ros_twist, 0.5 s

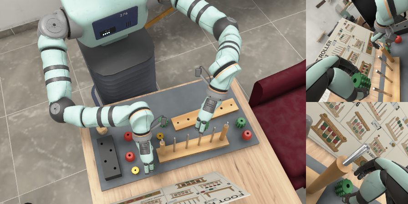R 651 -112 71, 0 0 -100, 93 -37 -1, 46, tips 12 10 105, 17 69 106, 4 68 106. L 659 87 211, 0 0 -100, -62 78 0, 30, tips 13 -19 104, 18 -61 105, 3 -62 105. Camera 990 -202 1077, -47 18 -86, 43 90 -5

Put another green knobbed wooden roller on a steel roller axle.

right_twist: {linear: {x: 0.001, y: 0.001, z: 0.000}, angular: {x: 0.00, y: 0.00, z: 0.00}}
right_gripper: {position: 0.046}
right_thumb: {thumb_x: 0.000, thumb_y: 0.000, thumb_z: 0.000}
right_index: {index_x: 0.000, index_y: 0.000, index_z: 0.000}
right_middle: {middle_x: 0.000, middle_y: 0.000, middle_z: 0.000}
left_twist: {linear: {x: -0.001, y: 0.001, z: -0.010}, angular: {x: 0.00, y: -0.01, z: 0.00}}
left_gripper: {position: 0.016}
left_thumb: {thumb_x: 0.000, thumb_y: 0.000, thumb_z: 0.000}
left_index: {index_x: 0.000, index_y: 0.000, index_z: 0.000}
left_middle: {middle_x: 0.000, middle_y: 0.000, middle_z: 0.000}
